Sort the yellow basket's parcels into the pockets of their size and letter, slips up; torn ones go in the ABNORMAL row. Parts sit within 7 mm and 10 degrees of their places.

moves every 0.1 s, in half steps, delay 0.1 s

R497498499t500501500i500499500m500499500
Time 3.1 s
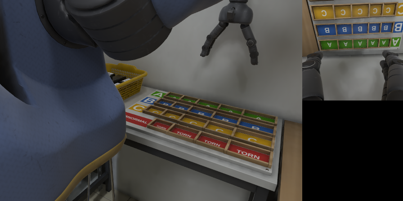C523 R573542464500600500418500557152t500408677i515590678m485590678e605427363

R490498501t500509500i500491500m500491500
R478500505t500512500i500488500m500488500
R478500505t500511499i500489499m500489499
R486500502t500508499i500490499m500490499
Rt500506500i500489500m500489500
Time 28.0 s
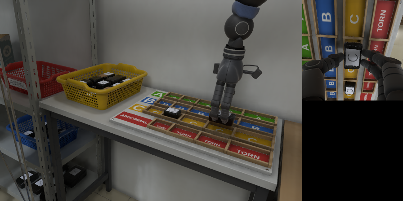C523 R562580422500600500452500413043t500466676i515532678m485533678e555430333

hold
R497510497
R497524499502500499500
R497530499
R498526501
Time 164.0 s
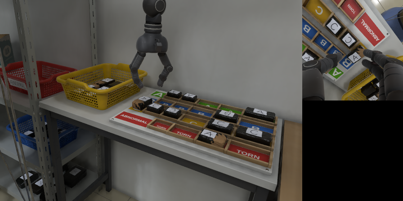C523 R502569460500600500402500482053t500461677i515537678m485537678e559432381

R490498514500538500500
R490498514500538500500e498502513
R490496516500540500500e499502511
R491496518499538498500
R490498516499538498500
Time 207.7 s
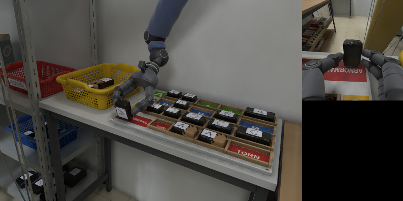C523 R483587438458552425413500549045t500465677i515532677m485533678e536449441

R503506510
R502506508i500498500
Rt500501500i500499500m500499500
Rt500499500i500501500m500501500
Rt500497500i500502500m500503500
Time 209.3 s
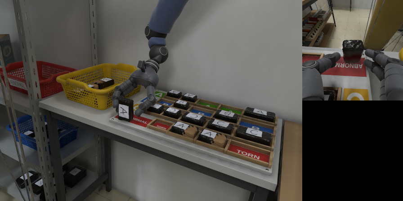C523 R484588439462562431413500548064t500456677i515542678m485543678e539447437

R494490494534502481500e550482400
R494490494534500481500e545490398
R494490494534500483500e540498395
R492490496534500483500e535502397
R493492492534500481500e530500402
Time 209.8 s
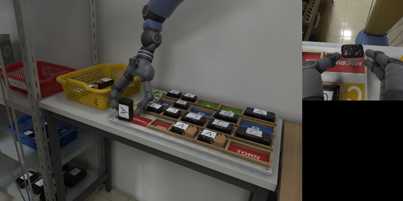C523 R484587438474584453413500549065t500455677i515543678m485543678e551441414

R493492492534500481500e524498411
R493494492534502481500e519516402
R493494492536500480500e515522401
R493496492536500480500e514510412
R493496492534500481500
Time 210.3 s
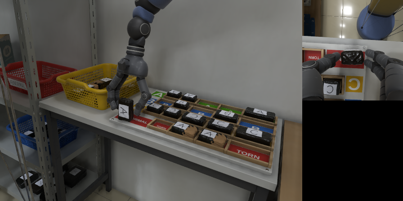C523 R483586437490598482413500549065t500455677i515543678m485543678e556444390

R493496492534500481500
R493496492534500481500
R493496492534500483500
R491498492536500482500
R491500490536500480500
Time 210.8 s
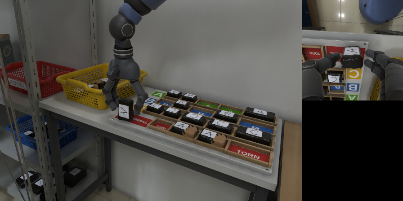C523 R483585436506599512413499549065t500455677i515543678m485543678e557447372

R493500492530500482500e490526396
R494500494525500486500e488520401
R492500496522498489500
R491500499520498491500
R493500498518498492500e476528396
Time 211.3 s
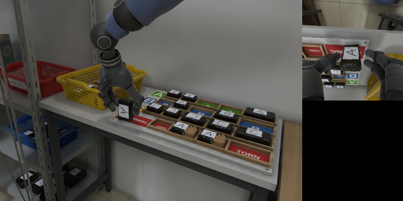C523 R482585435519592533413500549065t500455677i515543678m485543678e555454351

R497500499518500492500
R497500499518500492500e472538423
R499500498518498492500
R497500499518498490500e471550448
R499500498520498490500
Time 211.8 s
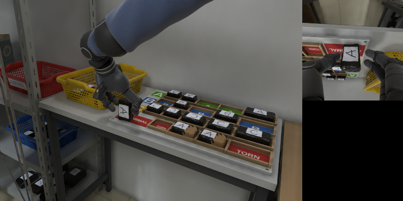C523 R481585435525586545413499550065t500455677i515543678m485543678e549463333

R497502497520498490500
R499502496521500487500e468564477
R497504497526500483500
R496506495531500480500
R494504495535500478500
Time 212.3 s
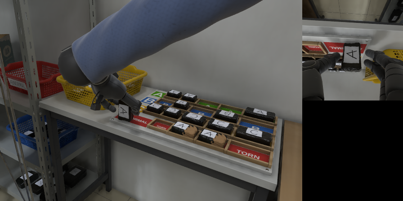C523 R481586434532574559413498549065t500455677i515543678m485543678e541478327

R496504495535500478500
R494504495535500478500
R492506496535500478500
R492506496533502479500e450564480
R493504498530502482500e444556457
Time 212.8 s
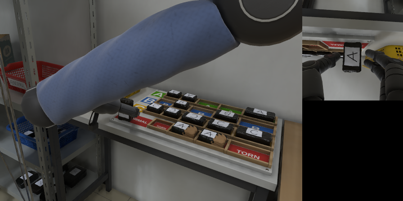C523 R481587433542548577413498549065t500455677i515543678m485543678e531495325

R495504497528500483500e441546445
R493504498528500483500e439544446
R493504498528500483500e435544447
R495504497528500483500e434544451
R495504497528500483500e434542456
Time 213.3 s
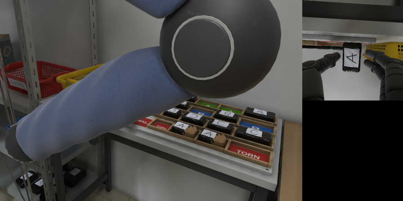C523 R481587433548522585413499550065t500455677i515543678m485543678e516508314

R497504497527500485500e438538463
R495502497520500490500e452528475
R497500497512500492500
Re485508492
hold
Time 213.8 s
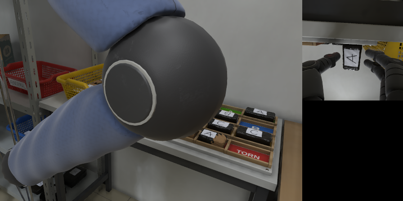C523 R480588432549501587413499549065t500455677i515543678m485543678e502517306

R498498501
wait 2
R499498498500498500500e499494490
R499498496t500507500i500493500m500493500e497490482
R498498494500498500500t500512500i500488500m500488500e495490478
R499498496499498498500t500512500i500488500m500488500e497492482
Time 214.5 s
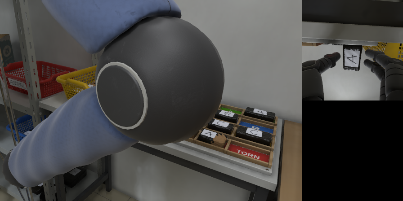C523 R481588432549501587413499549062t500457677i515542678m485542678e500517304

R497498499t500513500i500488500m500487500e499494490
Rt500501499i500500499m500499499
Rt500504498i500498499m500498498
Rt500507497i500496498m500495498
R498490501t500508498i500495499
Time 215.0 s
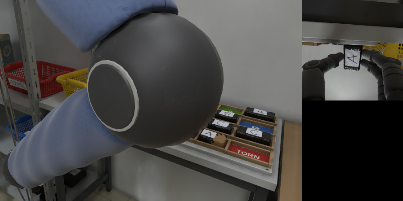C523 R481588432548501588412500548045t500465677i515533678m485533678e500516302

R498474501501498502500t500508498i500494499m500493499e501482477
R502460499495496504500e508462458
R508454500485490507500e531432451
R516454503478484509500e558404457
R521460506474480512500
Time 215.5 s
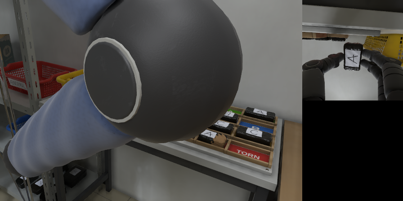C523 R482582432545507589411499546044t500466676i515533678m485533678e502509295

R528464508472478511500
R537470509469474510500
R545476511469472510500
R550484512471472507500
R554486512472472505500
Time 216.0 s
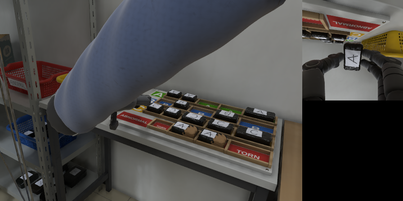C523 R490575434526533591404500527044t500466676i515533678m485533678e522479291

R557488514472470505500
R561488514470470503500
R559490515470472503500
R559488515471472501500
R561488514470470499500
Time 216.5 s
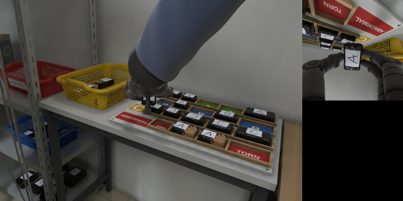C523 R503573438503555584400500503044t500466676i515533678m485533678e534451293

R561488514470470497500
R562488516470472497500
R560490517471472494500
R559490519470472493500
R561492521472472492500
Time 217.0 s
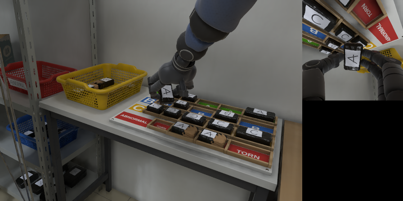C523 R519571441486574566402501478044t500466676i515533678m485533678e538443296

R565492521472472490500
R567494521474472489500
R570496524475472487500
R572498523474472485500e528542581
R573498525476472484500
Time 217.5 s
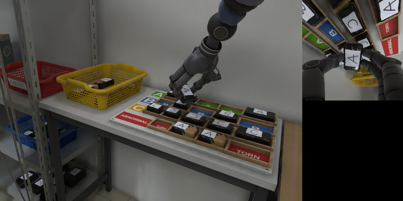C523 R536571445479588543411502454044t500466676i515533678m485533678e543452308

R577500526476472483500
R579502525478472482500
R579502525479470481500
R579502525481470479500
R578504528481470479500
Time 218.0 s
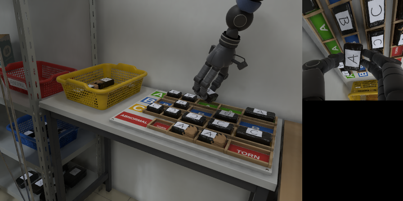C523 R557572451484597521426502432044t500466676i515533678m485533678e549460330

R580504527482470476500e517504589
R575508527485472478500e517494589
R572514528487476479500e517482581
R560522529490480482500
R538524526
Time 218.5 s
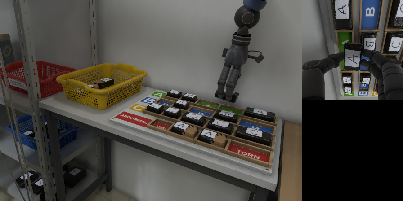C523 R577575457498600505446503416044t500466676i515533678m485533678e553460351

R516522518498496494500
R503512510
hold
hold
hold
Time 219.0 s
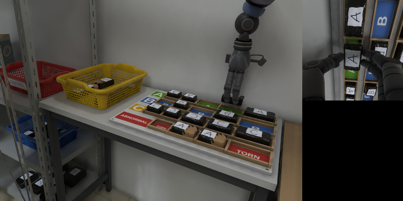C523 R583580461503600502451503413044t500466676i515533678m485533678e554461358

hold
R500510500
R503524497501502497500
R501530496
R499526498
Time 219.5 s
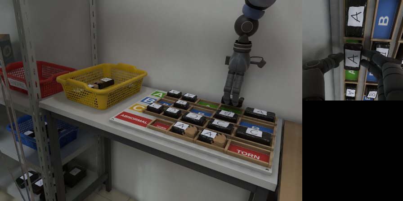C523 R584582461503600503450504413044t500466676i515533678m485533678e553463358

R498522501
R496518501t500505499i500495499m500495499
R496510499t500502500i500498500m500498500
Rt500499500i500501500m500501500
R497500499t500498500i500502500m500503500
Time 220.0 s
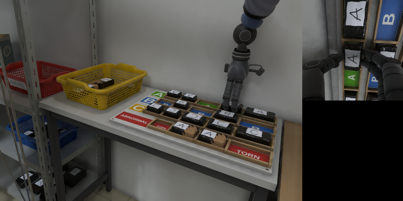C523 R584588460504600503450504413044t500466677i515533678m485533678e553465359

Rt500497500i500504500m500504500
Ri500503500
Rm500504501
R496496499m500505501
R496480499
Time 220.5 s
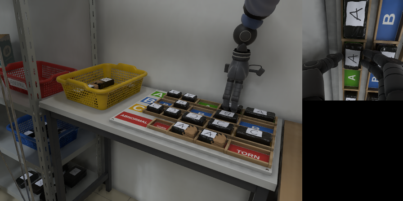C523 R584589460504600503450504413050t500462677i515536678m485533677e552465359

R492462496
R471448488500506500500m500501500
R444448482500514500500m500499500
R417458490503524501500
R398472503504534501500
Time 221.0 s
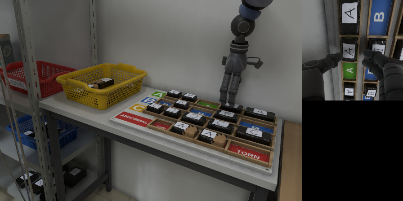C523 R578580458504600503446505416052t500462677i515537678m485538678e553462354

R390482510504538501500
R387484515505538503500
R387484515505538503500e497508505
R387484515504538501500e505490515
R389482514504538501500e507486523
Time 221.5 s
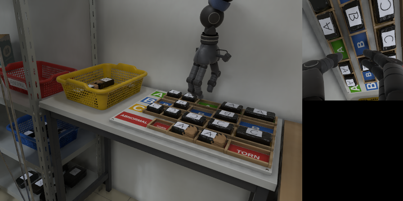C523 R551575461505600506422508438052t500462677i515537678m485537678e552463350

R388482512504538501500e508484531
R388484512504538501500e509482541
R389482514504540499500e512470559
R387484515504540499500e513462575
R387482515504538499500e512454591
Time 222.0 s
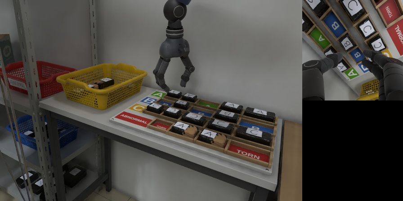C523 R523571464509599509406511469052t500462677i515537678m485537678e555458361

R387484515504538499500e508450606
R391484513502538499500e500450621
R391488513503538497500e492446641
R395492512503538495500e480458649
R399494511502536493500e466488645
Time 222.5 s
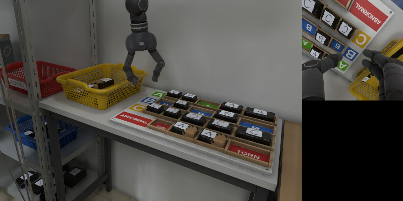C523 R495568468515599509401514503052t500462677i515537678m485537678e556446392

R401498510502536493500e452514641
R406500509503532491500
R419500509501528491500
R425500509502526493500e439502618
R425502509502526493500e426476632
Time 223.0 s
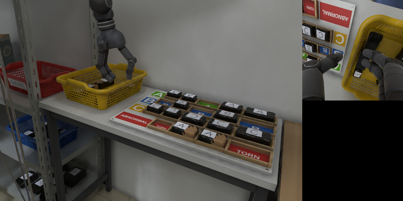C523 R471568471524597507408520532052t500462677i515537678m485537678e544447429

R426500511501526491500e416462640
R436500510500522492500e420466618
R451498505498518494500e434458590
R473498502499512498500e457464551
R489498499e488482514
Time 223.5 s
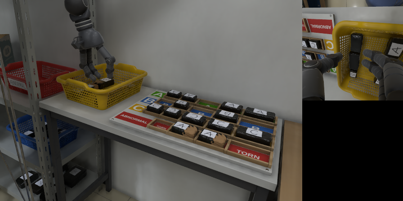C523 R455569473531595502418526551052t500462677i515537678m485537678e523439462

Re505498494
hold
hold
hold
R494498502
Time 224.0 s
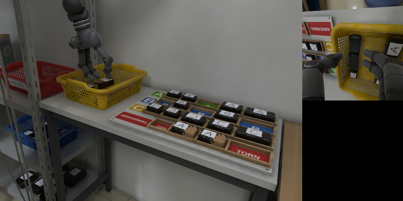C523 R454569473531595501419525552052t500462677i515537678m485537678e521436465

R494498502
hold
hold
R497500499
R497516499499500498500e496496508
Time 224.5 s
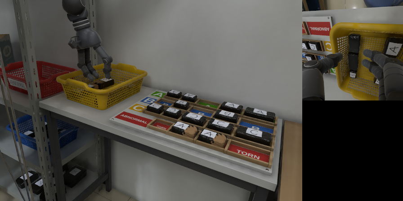C523 R453569473531595501419525552052t500462677i515537678m485537678e521436465

R499534498e481490521
R502558499e476502522
R504572499e486526509
R505568496502500499500
R503556497
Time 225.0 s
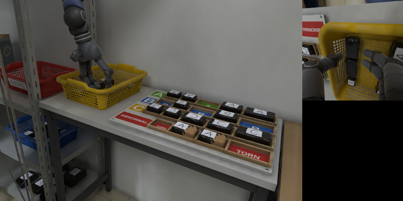C523 R454582473532595501419527552052t500462677i515537678m485537678e515438470

R501540497
R497528499
R492512502503500503500
R487500504506498511500
R481492506509496516500
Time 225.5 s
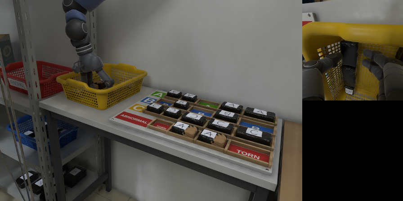C523 R454591473531595503419525553053t500461677i515537678m485537678e516446468

R479490507513496521500e571510419
R478490509514496523500e582530394
R482490508513496521500e574528397
R483490507510496518500t500502500
R485492507509496514500
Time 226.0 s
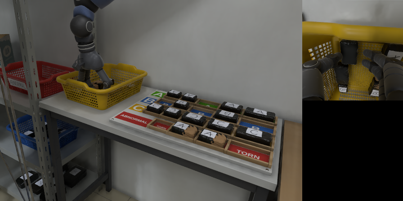C523 R450589475514598513414506551053t500461677i515537678m485537678e530449451

R499500503
R511506496
R513514496
R506518498t500505500i500496500m500495500
R499512498t500513500i500488500m500488500
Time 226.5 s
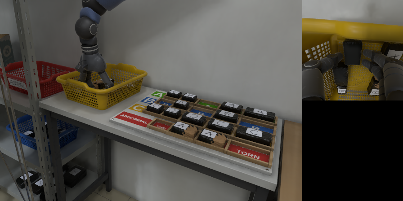C523 R451591476510598516414500550051t500463677i515537678m485537678e536451441

R496504499i500488500m500488500
R496500499t500501499i500500499m500499499
Rt500504497i500499498m500498498
hold
Rt500504499
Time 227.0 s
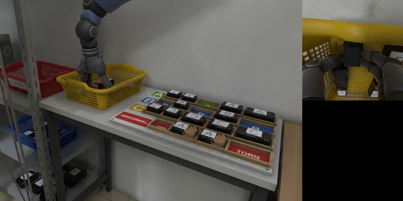C523 R451592476509598516414500550044t500466676i515533678m485534678e536453440

R496494499
R496480499
R498460501
R498432501500496500500e511446501
R499410498498492501500e513426500
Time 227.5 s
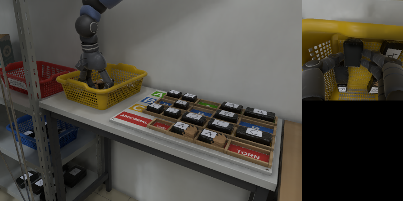C523 R451587476509598516413500550045t500466677i515534678m485534678e537450440

R502394493494486502500e522412489
R510398484489482504500e529412472
R523420472478486509500e532422454
R535450459469494514500e537440438
R540474454465502515500
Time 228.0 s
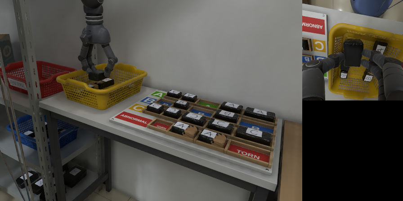C523 R455564471503600506408500540045t500466677i515534678m485534678e542429436

R540488454463504516500
R538494454463504516500
R541496456463506516500
R540498454463506516500e514498471
R540502454464506518500e511502476
